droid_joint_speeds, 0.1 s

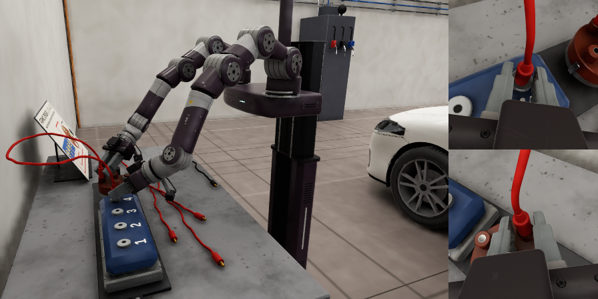R joints -19 72 36 32 -53 -24 37, 665 93 126, 62 56 -55, 67 -75 0, 25. L joints 22 67 40 44 -80 -45 34, 635 256 114, 69 -47 -55, -57 -82 -2, 25. Torso joints 872. Base. Camera 686 1167 510, -37 -88 -29, -92 38 2

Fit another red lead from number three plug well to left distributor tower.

[0.00, -0.10, 0.14, 0.01, 0.08, -0.02, -0.09, 0.67, 0.03, -0.02, 0.01, 0.02, -0.02, -0.02, -0.01, 0.66, 0.001, 0.000, 0.000, 0.00]
